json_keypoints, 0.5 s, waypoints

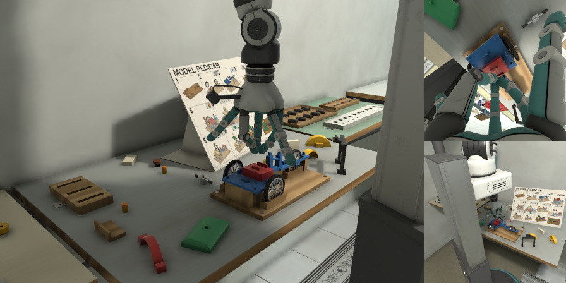R 224 181 120, 0 0 -100, 37 -93 0, 1, tips 0 -6 142, 108 -35 133, 7 8 143, -6 7 143, -110 -36 132. Base. Camera -431 576 388, 87 -38 -31, -40 -91 0
{"arm": {"points": [224.0, 181.3, 239.8, 220.1, 191.0, 119.8, 227.8, 171.2, 119.8], "thumb": [0.0, -6.1, 141.7], "index": [108.2, -35.2, 133.4], "middle": [7.2, 7.9, 143.0], "ring": [-6.0, 6.8, 143.5], "little": [-110.4, -36.0, 131.5]}, "base": [0.0, 0.0, 0.000]}

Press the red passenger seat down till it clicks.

{"arm": {"points": [224.0, 180.9, 239.9, 219.4, 194.8, 120.0, 229.4, 168.4, 119.9], "thumb": [0.0, -12.2, 146.0], "index": [112.4, -37.0, 129.3], "middle": [7.4, 9.7, 146.5], "ring": [-7.1, 10.3, 146.3], "little": [-112.7, -36.4, 129.0]}, "base": [-0.2, 0.1, 0.000]}
